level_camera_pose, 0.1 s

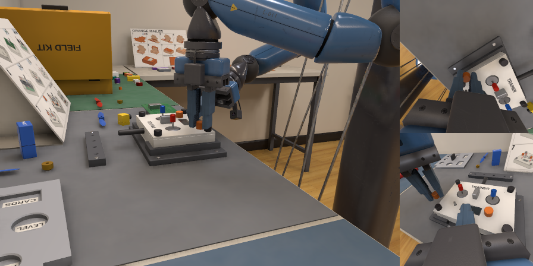R -10 175 700, -59 39 -70, -76 0 65, 0. L 6 164 599, 0 100 1, -92 0 39, 17. Base. Camera 238, 1 30 95, 100 -3 0
R498544425441539430424500565000 L502541400500600501408500539017 B500500500

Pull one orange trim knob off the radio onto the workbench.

R498545425441541430423500564000 L505547390500600500408500539000
